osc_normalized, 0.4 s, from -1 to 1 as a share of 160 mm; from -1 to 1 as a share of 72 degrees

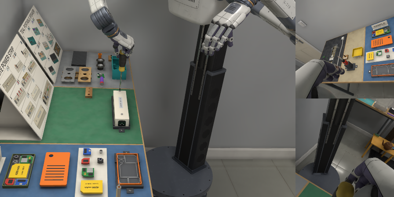R 403 -61 228, -12 -24 -96, -89 46 -1, 14, tips 14 26 124, 15 67 125, 6 45 63, -10 43 56, -22 41 51. L 428 456 466, 0 0 -100, -100 0 0, 96, tips 15 12 123, 21 -106 124, 4 -106 125, -13 -107 122, -28 -104 102. Base. Camera 1273 1106 846, -58 -65 -49, -78 62 10

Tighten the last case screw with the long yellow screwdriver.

[0.008, 0.012, 0.000, 0.000, 0.003, -0.580, 0.99, 0.000, 0.000, 0.000, 0.000, 0.000, 0.000, 0.000, 0.000, 0.000, 0.000, 0.000, 0.000, 0.000, 0.000, 0.000, 0.000, 0.000, 0.000, 0.000, 0.000, 0.000, -1.00, 0.000, 0.000, 0.000, 0.000, 0.000, 0.000, 0.000, 0.000, 0.000, 0.000, 0.000, 0.000, 0.000, 0.000, 0.000, 0.000, 0.000, 0.000]
